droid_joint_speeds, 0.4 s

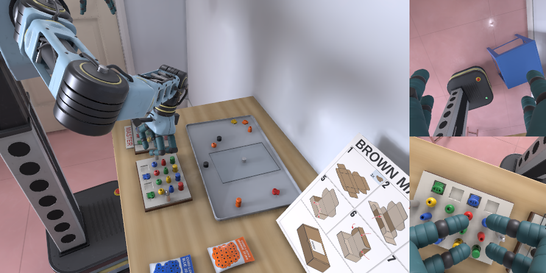R joints 61 86 -92 131 80 -85 -55, 239 -324 85, -34 -6 -94, -21 98 1, 16, tips 19 -16 109, 19 16 109, -19 16 109, -19 -16 109. L joints 109 117 -97 125 -92 103 -14, 276 478 247, 0 0 -100, 92 -38 0, 112, tips 19 66 131, 19 -66 131, -19 -66 131, -19 66 131. Torso joints 728. Base. Camera 99 -921 660, 34 68 -65, 90 -45 1

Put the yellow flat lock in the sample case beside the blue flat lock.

[0.29, -0.61, -0.10, -0.47, -0.04, -0.22, -0.55, 0.86, 0.000, 0.000, 0.000, 0.000, 0.000, 0.000, 0.000, 0.000, 0.000, 0.000, 0.000, 0.000, 0.00, 0.00, 0.00, 0.00, 0.00, 0.00, 0.00, 0.00, 0.000, 0.000, 0.000, 0.000, 0.000, 0.000, 0.000, 0.000, 0.000, 0.000, 0.000, 0.000, 0.000, 0.000, 0.000, 0.000]
